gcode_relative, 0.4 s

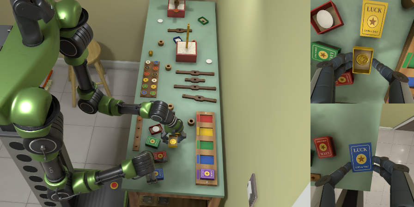R 408 -76 837, 17 3 -99, 17 -98 0, 43, tips 0 -31 146, 12 29 146, -12 30 146. L 495 132 806, 0 0 -100, 100 -1 0, 38, tips 0 28 145, 12 -28 146, -12 -27 147. Base. Camera 478 -828 2259, -5 63 -77, 100 7 0

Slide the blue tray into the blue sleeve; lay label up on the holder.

T1 G91 G1 X0.0 Y0.0 Z0.0 A0.0 B0.0 C0.0 S28.1
T2 G91 G1 X-0.2 Y0.0 Z-15.2 A0.0 B0.0 C0.0 S23.9
